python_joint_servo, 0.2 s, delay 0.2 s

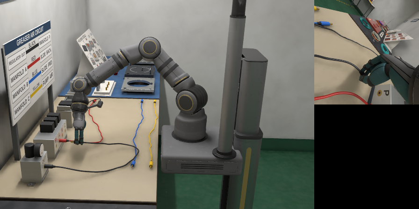R joints 31 41 39 93 15 52 -101, 497 92 885, 5 -1 -100, -2 100 -1, 7, tips 13 29 104, 21 47 105, 5 49 105. Torso joints 519. Base. Camera 192 1437 1558, 0 -94 -35, -100 -1 3
arm.servo_j([0.548, 0.717, 0.687, 1.628, 0.267, 0.905, -1.769])
arm.gripper.move(0.007)
arm.move_thumb(0.013, 0.029, 0.104)
arm.move_index(0.021, 0.047, 0.105)
arm.move_middle(0.005, 0.049, 0.105)
torso.move(0.519)
base.move(0.000, 0.000, 0.000)

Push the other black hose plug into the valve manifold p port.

arm.servo_j([0.454, 0.850, 0.662, 1.450, 0.189, 1.000, -1.803])
arm.gripper.move(0.000)
arm.move_thumb(0.014, 0.049, 0.095)
arm.move_index(0.018, 0.038, 0.101)
arm.move_middle(0.004, 0.037, 0.100)
